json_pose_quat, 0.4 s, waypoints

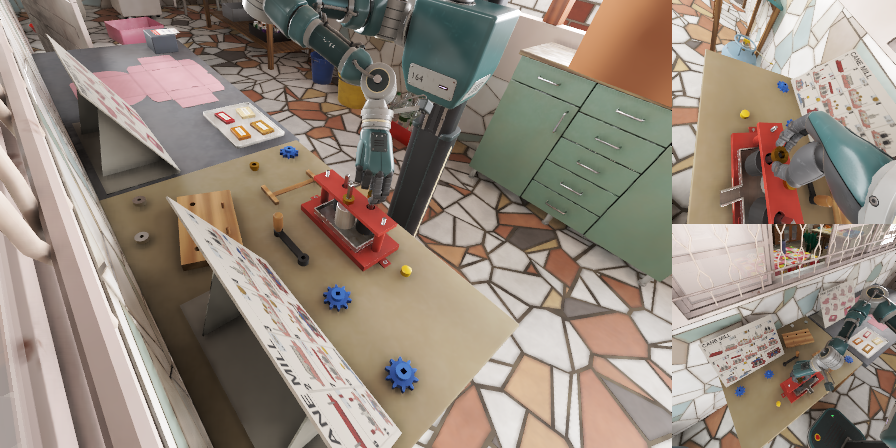R 413 103 144, 0 0 -100, 71 71 0, 20, tips 15 28 124, 23 63 125, 6 62 126, -10 43 56, -22 42 51. Base. Camera 913 372 592, -58 -41 -71, -67 74 11
{"arm": {"position": [0.413, 0.103, 0.144], "rotation": [0.002, 0.382, 0.924, 0.000], "gripper": 0.020, "thumb": [0.015, 0.028, 0.124], "index": [0.023, 0.063, 0.125], "middle": [0.006, 0.062, 0.126], "ring": [-0.010, 0.043, 0.056], "little": [-0.022, 0.042, 0.051]}, "base": [0.000, 0.000, 0.000]}

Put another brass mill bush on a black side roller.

{"arm": {"position": [0.412, 0.103, 0.121], "rotation": [-0.001, 0.383, 0.924, -0.001], "gripper": 0.005, "thumb": [0.015, 0.039, 0.121], "index": [0.022, 0.057, 0.123], "middle": [0.006, 0.056, 0.123], "little": [-0.021, 0.041, 0.052]}, "base": [0.000, 0.000, 0.001]}
